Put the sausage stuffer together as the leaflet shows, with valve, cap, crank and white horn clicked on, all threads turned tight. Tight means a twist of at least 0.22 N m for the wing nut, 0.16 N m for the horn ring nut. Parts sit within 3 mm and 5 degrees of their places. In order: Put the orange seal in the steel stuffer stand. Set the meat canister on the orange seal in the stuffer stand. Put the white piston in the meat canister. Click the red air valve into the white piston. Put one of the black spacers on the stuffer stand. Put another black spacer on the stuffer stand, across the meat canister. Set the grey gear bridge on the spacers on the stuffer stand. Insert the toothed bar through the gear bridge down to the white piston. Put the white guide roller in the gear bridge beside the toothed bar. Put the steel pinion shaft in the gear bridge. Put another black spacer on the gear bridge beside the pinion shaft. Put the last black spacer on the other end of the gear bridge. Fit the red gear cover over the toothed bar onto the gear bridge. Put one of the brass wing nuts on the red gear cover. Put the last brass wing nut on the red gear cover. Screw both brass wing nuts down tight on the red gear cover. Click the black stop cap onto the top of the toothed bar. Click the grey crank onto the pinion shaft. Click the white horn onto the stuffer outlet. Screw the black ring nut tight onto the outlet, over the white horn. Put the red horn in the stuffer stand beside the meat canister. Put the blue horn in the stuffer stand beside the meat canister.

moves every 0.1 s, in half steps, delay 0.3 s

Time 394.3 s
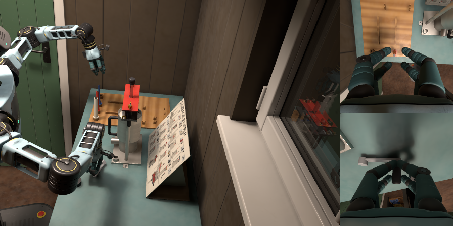C535 R447762499491600503470500404000t519495631i519508631m481517631r481483631e439695423 L433703619534594503508500400020t519518631i519482631m481482631r481518631e341674629

R512502442526520551500i500496498e474508466
R514502446526520548500
R514504452523518542500
R512504462517514531500t500502499
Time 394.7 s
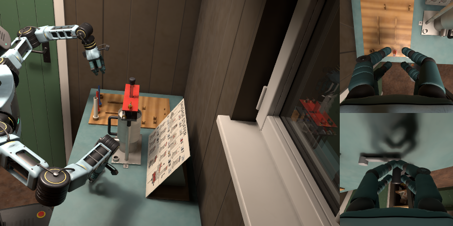C535 R448761490462591518458500409000t519495631i519508631m481517631r481483631e434696413 L433703619534594503508500400020t519518631i519482631m481482631r481518631e341674629

R508502477511508517500
hold
hold
hold
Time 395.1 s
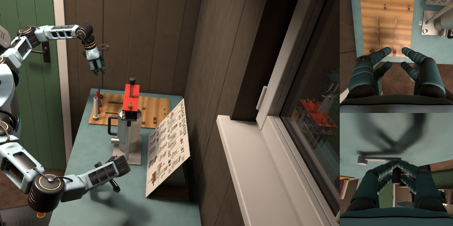C535 R450761482444575534448500414000t519495631i519508631m481517631r481483631e431698409 L433703618534594503508500400020t519518631i519482631m481482631r481518631e341673629

hold
R500508494504500504500
R503516491511500508500
R504522490516500510500
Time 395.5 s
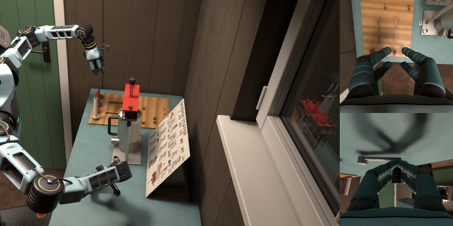C535 R450761481442573537447501415000t519495631i519508631m481517631r481483631e430699409 L433703619534594503508500400020t519518631i519482631m481482631r481518631e341673629

R504522490516500510500
R501516493513500507500
hold
R499502499
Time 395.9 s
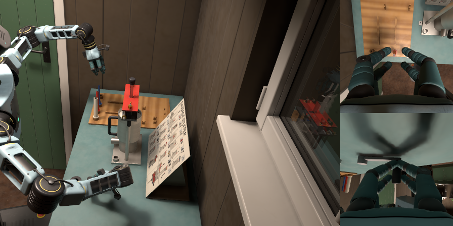C535 R451764480439568541447503415000t519495631i519508631m481517631r481483631e430700409 L433703619534594503508500400020t519518631i519482631m481482631r481518631e341673629

hold
hold
R501490487t500502499
R503484472i500497499
R507482453
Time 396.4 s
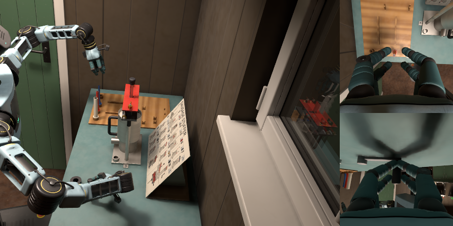C535 R451765479437564544447506415000t519495631i519508631m481517631r481483631e430702410 L433703619534594503508500400020t519518631i519482631m481482631r481518631e341673629

R508490441
R509496436i500497498
R509502442
R505508458
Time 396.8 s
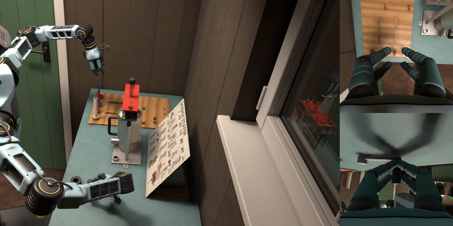C535 R452764476438565544447506416000t519495631i519508631m481517631r481483631e429701408 L433703619534594503508500400020t519518631i519482631m481482631r481518631e341673629

R504514473
R500512486
hold
Ri500496499
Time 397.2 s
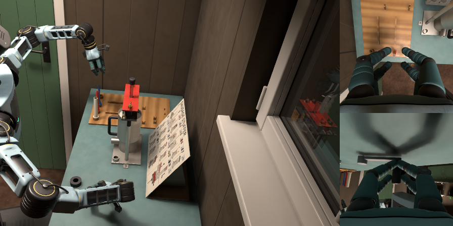C535 R454764466438565544447506416000t519495631i519509630m481517631r481483631e427700405 L433703618534594503508500400020t519518631i519482631m481482631r481518631e341673629

hold
hold
Rt500499499i500498499m500496499r500504498
Rt500490500i500507500m500501500r500499499
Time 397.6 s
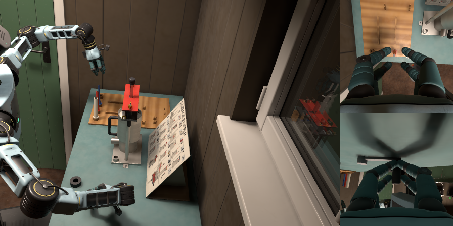C535 R454765464437564544447506416000t519495631i519509630m481517631r481483631e427700405 L433703618534594503508500400020t519518631i519482631m481482631r481518631e341673629

Rt500481501i500516501m500506501r500494500
Rt500481501i500518501m500508501r500493500
Rm500508500r500493500
Ri500506500m500504500r500496500
hold
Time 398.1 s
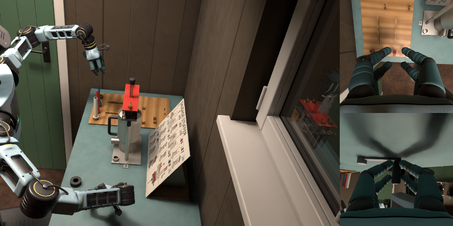C535 R454766464437565544447506415019t519482631i519517631m481519631r481480631e427700405 L433703618534594503508500400020t519518631i519482631m481482631r481518631e341673629

hold
R499484499
R499460499t500501500i500499500
R500440500500496497500
R501432504499486493500
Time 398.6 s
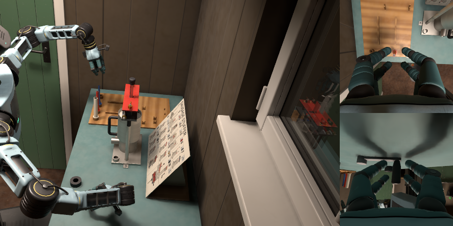C535 R454765464437565544447506415036t519474631i519526631m481525631r481475631e427700405 L433703618534594503508500400020t519518631i519482631m481482631r481518631e341673629

R507440510500466486500
R511456517501444476500
R516474524501426470500
R514488528501418467500e547490558
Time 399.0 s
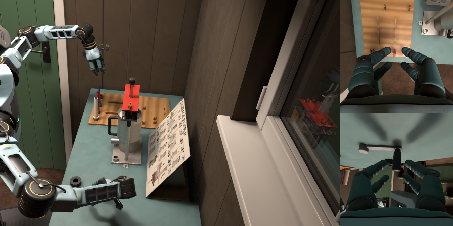C535 R454756464437566541451507413035t519475631i519525631m481525631r481475631e426698404 L433703618534594503508500400020t519518631i519482631m481482631r481518631e341673629

R510496530500414466500
R506502531498412467500
R505506532500410469500
R502510535500410472500
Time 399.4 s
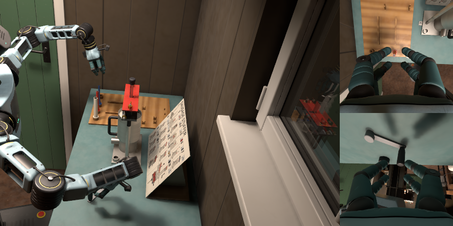C535 R457753468438577516491513401034t519475631i519525631m481525631r481475631e432696410 L433703619534594503508500400020t519518631i519482631m481482631r481518631e341673629

R500514537500410472500
R499518541501410473500
R503524545503414475500
R506530548504422479500
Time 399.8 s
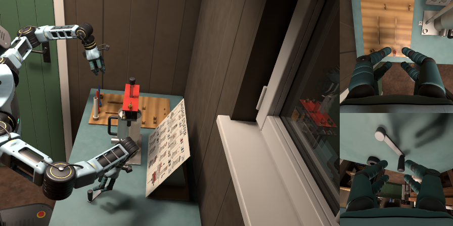C535 R458754472452587486543510410034t519475631i519525631m481525631r481475631e437695419 L433703619534594503508500400020t519518631i519482631m481482631r481518631e341673629

R509526540501442484500
R504516524501466490500
R502508510
hold
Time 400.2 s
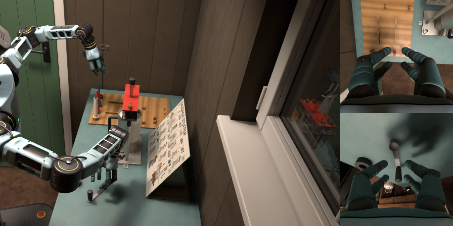C535 R460758480475592469581502441034t519475631i519525631m481525631r481475631e441696427 L433703619534594503508500400020t519518631i519482631m481482631r481518631e341673629

R499500499
hold
R499502499t500501500i500498500m500499500r500501500
R499516499t500505498i500493498m500493498r500507498
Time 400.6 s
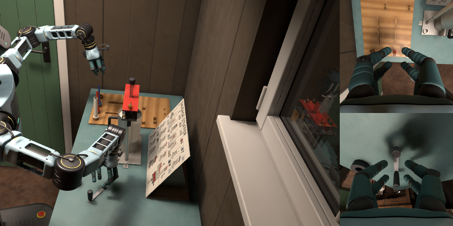C535 R460760482481593467586500450034t519475631i519525631m481525631r481475631e442696430 L433703619534594503508500400020t519518631i519482631m481482631r481518631e341674629

R497532497501500501500t500501500i500499500m500499500r500501500
R497540497t500501500r500501500
R497538497i500502501m500502501
R500532497i500501500
R499526499
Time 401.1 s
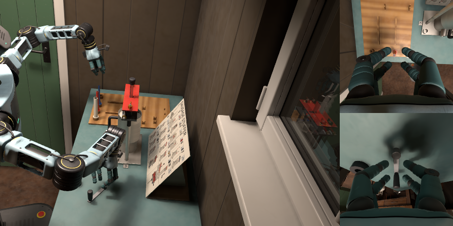C535 R460762482481593467586500449028t519478630i519521631m481521630r481478630e442697430 L433703619534594503508500400020t519518631i519482631m481482631r481518631e341674629

R499518499
hold
hold
hold
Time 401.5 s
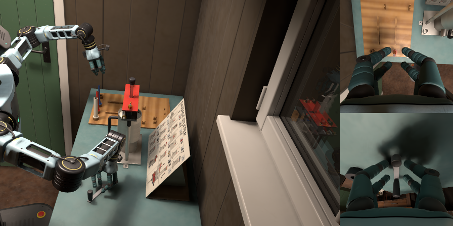C535 R460768482480593468586501449030t519477631i519523631m481523631r481477631e442699431 L433703619534594503508500400020t519518631i519482631m481482631r481518631e341674629

Rt500505500i500496500m500494500r500505500
hold
Rt500505500m500494500
Rt500505500i500495500m500494500r500505500
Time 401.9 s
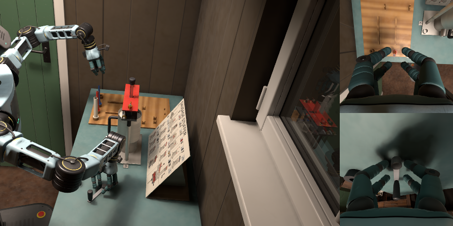C535 R460769482481593468586500449030t519477631i519523631m481523631r481477631e442700431 L433703619534594503508500400020t519518631i519482631m481482631r481518631e341674629

Rt500505500m500494500r500505500
Rt500505500i500495500m500494500r500505500
Rt500499500i500501500m500494500r500505500
Rm500494500r500505500
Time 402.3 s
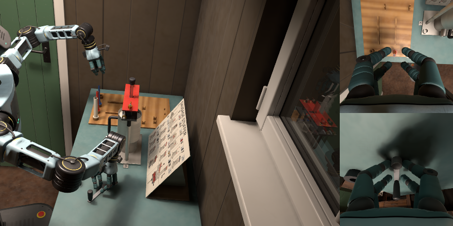C535 R460769482481593468586500449020t519483631i519519631m481516631r481483631e442700431 L433703619534594503508500400020t519518631i519482631m481482631r481518631e341674629

Rm500494499r500505500
Rm500494500r500505500
Rr500505500
Rr500505500
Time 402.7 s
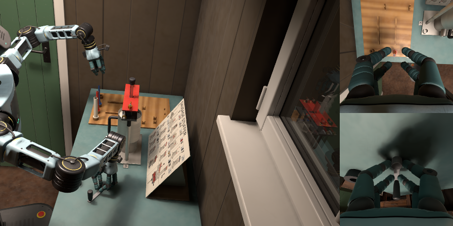C535 R460769482481593468586500449021t519483631i519519631m481509631r481489631e442700431 L433703619534594503508500400020t519518631i519482631m481482631r481518631e341674629

Rt500504499i500495499m500495498r500504498
Rt500509497i500486496m500487493r500512494
Rt500515494i500478491m500479487r500519488
Rt500514494i500477490m500479487r500521488
Rt500514494i500477490m500479487
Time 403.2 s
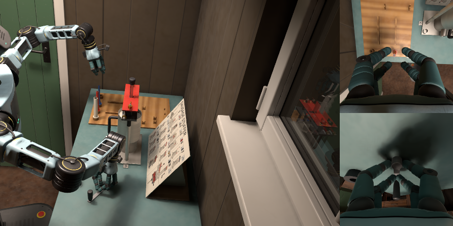C535 R460769482481593468586500449020t519484631i519519631m481506632r481493631e442700431 L433703619534594503508500400020t519518631i519482631m481482631r481518631e341674629

Rt500509497i500484494m500485492r500514493
Rt500505499i500490497m500491496r500509496
hold
Rt500506498
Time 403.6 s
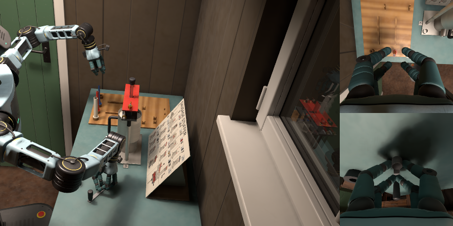C535 R460769482481593468586500449016t518486630i519518631m481504631r481494630e442700431 L433703619534594503508500400020t519518631i519482631m481482631r481518631e341674629

Rt500507497i500488496m500489494r500511495
R497498497501500499500t500506498i500489497m500490495r500509496
R493488496514496491500
R487474493528490483500
R480466489541484478500t500507498i500488496m500489495r500511495
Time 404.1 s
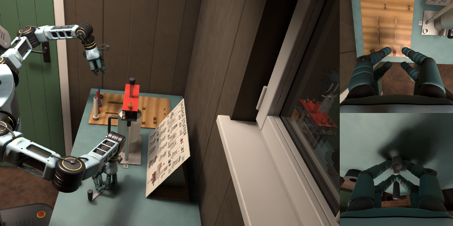C535 R460769482481593468586500449017t518485631i519518631m481505631r481493631e442700431 L433703619534594503508500400020t519518631i519482631m481482631r481518631e341674629

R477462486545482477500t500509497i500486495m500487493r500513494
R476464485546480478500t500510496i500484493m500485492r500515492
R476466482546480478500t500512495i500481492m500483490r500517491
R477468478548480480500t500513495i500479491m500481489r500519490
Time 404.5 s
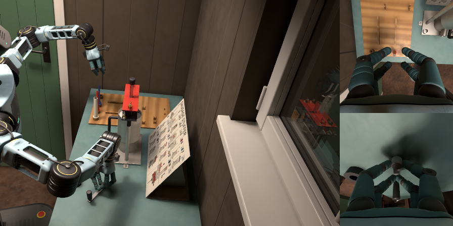C535 R459767481489597479589500453018t518484631i519518631m481505631r481493631e439698422 L433704619534594503508500400020t519518631i519482631m481482631r481518631e341674629

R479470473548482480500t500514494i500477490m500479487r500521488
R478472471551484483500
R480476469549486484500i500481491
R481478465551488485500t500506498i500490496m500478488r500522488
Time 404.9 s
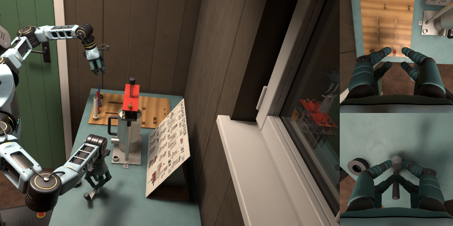C535 R456761479503600506593499464016t518485630i519517631m481504631r481494630e428694405 L433703619534594503508500400020t519518631i519482631m481482631r481518631e341674629

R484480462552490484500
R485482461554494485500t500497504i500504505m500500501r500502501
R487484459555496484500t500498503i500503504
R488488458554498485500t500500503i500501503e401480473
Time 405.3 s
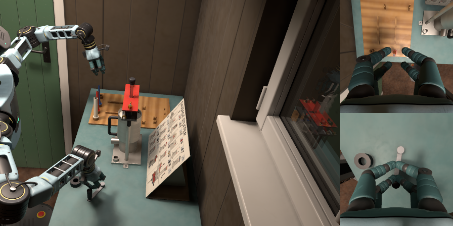C535 R453757475511593534596499472000t518494627i519505627m481504630r481494630e410689391 L433703618534594503508500400020t519518631i519482631m481482631r481518631e341674629

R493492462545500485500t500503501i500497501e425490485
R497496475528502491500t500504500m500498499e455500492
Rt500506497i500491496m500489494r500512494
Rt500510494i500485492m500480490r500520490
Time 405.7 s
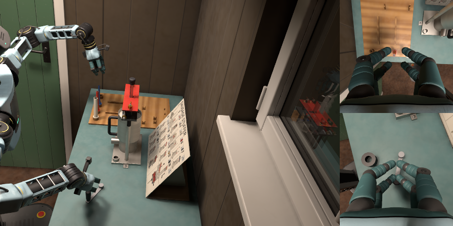C535 R450753469516577561597499476000t518492631i519508631m481506632r481493632e392684384 L433703618534594503508500400020t519518631i519482631m481482631r481518631e342673629

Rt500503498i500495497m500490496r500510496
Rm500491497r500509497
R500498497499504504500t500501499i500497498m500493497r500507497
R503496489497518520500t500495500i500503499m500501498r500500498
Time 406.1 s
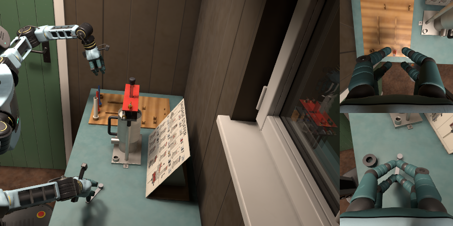C535 R450753467520569570597498475000t518494631i519506631m481505632r481494632e386683382 L433703618534594503508500400020t519518631i519482631m481482631r481518631e342673629

R507492484493532535500t500487501i500513501m500513500r500488499
R507492484489546548500t500483501i500518501m500519499r500482499
R506492489484556554500
R504496493481564554500
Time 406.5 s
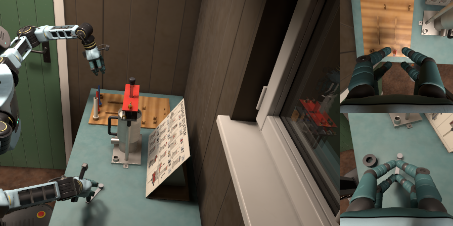C535 R450752466519570569596501472000t518493630i519507630m481506632r481493632e386683382 L433703618534594503508500400020t519518631i519482631m481482631r481518631e342673629

R504496496478568551500
R503498500476570547500
R503498500475574543500m500500501r500500499
R501498501474576538500m500499500r500501500
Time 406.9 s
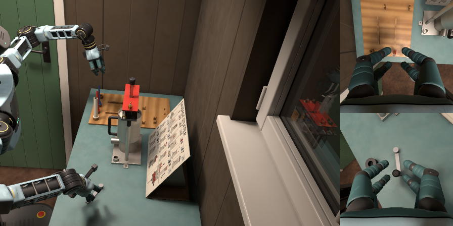C535 R451752464516580558580524445031t518476631i519523631m481523631r481477631e389682383 L433703618534594503508500400020t519518631i519482631m481482631r481518631e342673629

R501500501471578533500
R503500503471578527500
R503502503469580520500
R504506501468580516500
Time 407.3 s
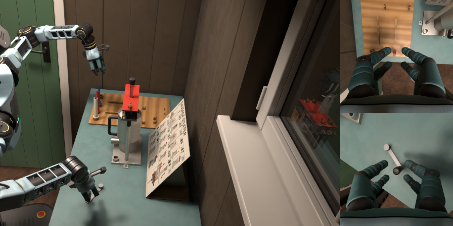C535 R452752463514591539543530415033t518476631i519525631m481524631r481476631e396683385 L433703618534594503508500400020t519518631i519482631m481482631r481518631e342673629

R506508503468578510500
R507512504469570506500
R507512504473558502500e564526543
R504510504482536499500e543514528
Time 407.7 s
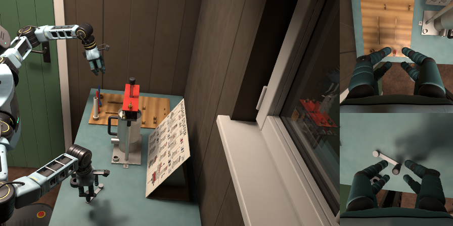C535 R453752463513598516498517401033t518475631i519525631m481524631r481476631e407687389 L433703618534594503508500400020t519518631i519482631m481482631r481518631e341673629

R501504501490518499500
hold
hold
hold
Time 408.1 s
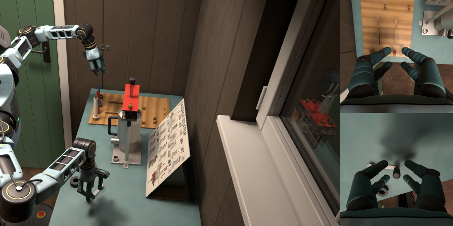C535 R454755463513599496463501407033t518475631i519525631m481524631r481476631e417692395 L433703619534594503508500400020t519518631i519482631m481482631r481518631e341673629

R494520497500506500500
R491540497499510501500
R491558497499510501500
R494562497
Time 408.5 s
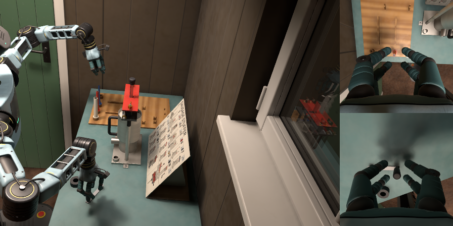C535 R454755463513599494461500408033t518475631i519525631m481524631r481476631e418692396 L433703618534594503508500400020t519518631i519482631m481482631r481518631e341673629

R497556497
R499544499
R497526500
hold
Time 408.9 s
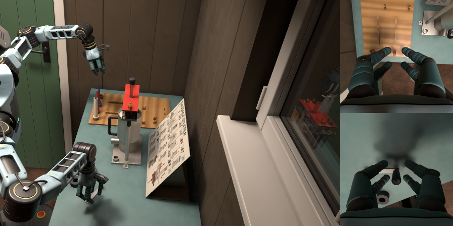C535 R453763463512599493456499410033t518475631i519525631m481524631r481476631e419694397 L433703619534594503508500400020t519518631i519482631m481482631r481518631e341673629

hold
hold
R499500499t500506500i500494500m500495500r500505500
hold
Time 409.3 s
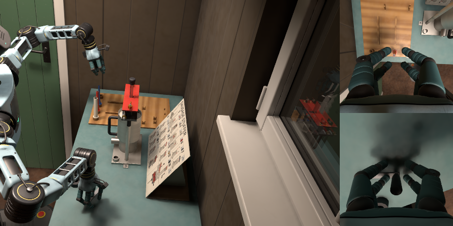C535 R453768463512599493456499410033t518475631i519525631m481524631r481476631e420696397 L433703619534594503508500400020t519518631i519482631m481482631r481518631e341673629

Rt500506500i500494500m500495500r500505500
R500500500t500506500i500494500m500495500r500505500
Rt500506500i500494500m500495500r500505500
Rt500506500i500494500m500495500r500505500
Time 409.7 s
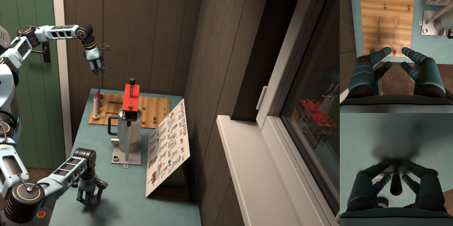C535 R453769463512599493456499410024t518480631i519520631m481520631r481480631e419696397 L433703619534594503508500400020t519518631i519482631m481482631r481518631e341673629

R499498499t500506500i500494500m500498500r500501500
Rt500506500i500494500m500500499
Rt500506500i500494500
Rt500506500i500494500
